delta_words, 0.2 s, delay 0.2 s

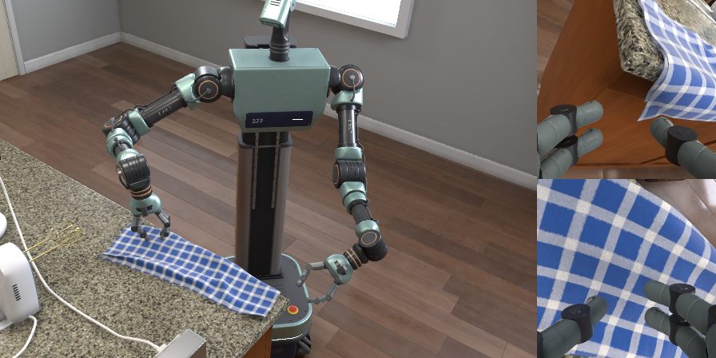R -282 1091 1272, 18 98 -5, 97 -18 15, 28, tips 0 -23 146, 12 21 147, -12 22 147. L 175 1162 1137, -80 48 -34, -59 -55 60, 36, tips 0 27 145, 12 -26 147, -12 -26 147. Camera 2061, 3 56 83, 100 -6 0

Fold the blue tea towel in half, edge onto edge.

R left 40 away 42 tipaway 11 cw 14t500500500i500500500m500500500 L left 5 down 13 away 11 tipnear 11 cw 7 tipright 6 open 1t500501500i500500500m500500500
